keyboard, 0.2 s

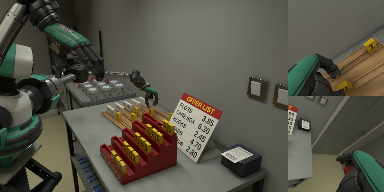R -174 160 622, 0 100 0, 99 0 -11, 96, tips 15 -12 123, 21 106 124, 4 106 125, -13 107 122, -28 104 102. L 38 565 1413, 0 100 0, -83 0 -56, 32, tips 14 -23 125, 23 -70 126, 6 -70 126, -10 -40 66, -21 -39 60. Base. Camera 660, 0 34 94, 100 1 0

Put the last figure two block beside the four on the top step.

L> a1 f5 w6 x1
